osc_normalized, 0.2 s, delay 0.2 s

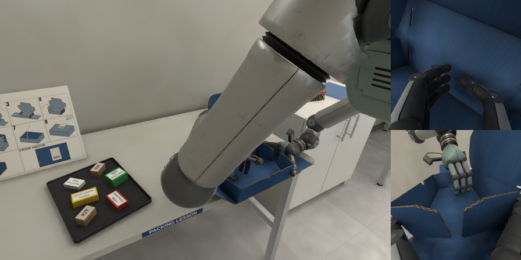R 422 -106 35, -3 99 -12, 100 2 -4, 126, tips 0 -103 125, 23 103 128, 0 98 131, -23 98 132. L 435 29 22, 15 -35 -93, -35 86 -38, 16, tips 0 15 142, 23 -18 146, 0 -18 146, -23 -18 146. Base. Camera -91 509 577, 76 -43 -48, -48 -88 2

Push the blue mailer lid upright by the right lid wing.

[0.000, 0.000, 0.000, 0.000, 0.000, 0.000, -1.00, 0.000, 0.034, 0.028, 0.000, -0.023, 0.017, 0.000, -0.017, 0.012, 0.000, -0.022, 0.012, 0.000, 0.000, 0.000, 0.000, 0.000, 0.000, 0.24, 0.000, -0.007, 0.000, 0.000, 0.000, 0.000, 0.000, 0.000, 0.000, 0.000, 0.000, 0.000, 0.000, 0.000, 0.000]
